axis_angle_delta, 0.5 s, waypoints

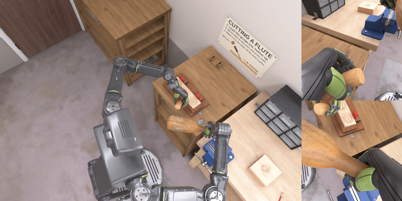R 480 -56 1066, -36 -20 -91, 59 71 -38, 0, tips 14 47 121, 21 45 124, 5 43 122, -13 47 122, -27 47 108. L 446 193 990, -35 -45 -82, -86 51 8, 29, tips -6 -22 121, 21 -65 124, 5 -68 125, -12 -71 122, -28 -66 109. Base. Camera 95 -264 2278, 14 39 -91, 93 -38 -2

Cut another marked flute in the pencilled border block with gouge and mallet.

right position: 0.0 0.0 0.2; rotation: 0.85 0.53 -0.09 1.2; thumb: 1.0 3.4 -2.1; index: -0.5 -3.3 -2.4; middle: 0.1 -0.7 -0.4; little: 0.1 -0.1 0.0
left position: 0.1 0.2 0.0; rotation: 0.85 -0.49 0.19 0.5; gripper: 1.5; thumb: 1.3 -3.7 -1.1; index: -0.2 1.4 -0.5; middle: -0.1 1.1 -0.4; ring: -0.1 0.6 -0.2; little: 0.0 0.2 0.0
base: 0.0 0.0 0.0
